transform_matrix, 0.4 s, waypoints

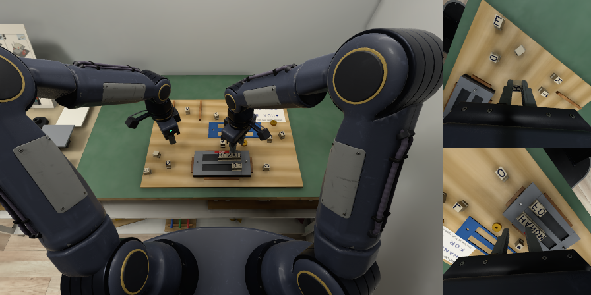R 436 -50 891, 0 0 -100, -77 64 0, 33. L 461 171 896, 0 0 -100, 86 50 0, 17. Base. Head 0 58. Camera 42 1 1496, 54 0 -84, 0 -100 0
right matrix: -0.643 -0.766 -0.001 0.436 -0.766 0.643 0.001 -0.050 -0.001 0.001 -1.000 0.891; gripper: 0.033
left matrix: -0.503 0.864 0.004 0.461 0.864 0.503 -0.003 0.171 -0.005 0.002 -1.000 0.896; gripper: 0.017
base: 0.000 0.000 0.000
head: 0.000 1.004

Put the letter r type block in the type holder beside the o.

right matrix: -0.995 -0.097 -0.004 0.464 -0.097 0.995 -0.005 -0.115 0.004 -0.005 -1.000 0.891
left matrix: -0.256 0.967 0.002 0.416 0.967 0.256 -0.002 0.074 -0.002 0.001 -1.000 0.900; gripper: 0.000
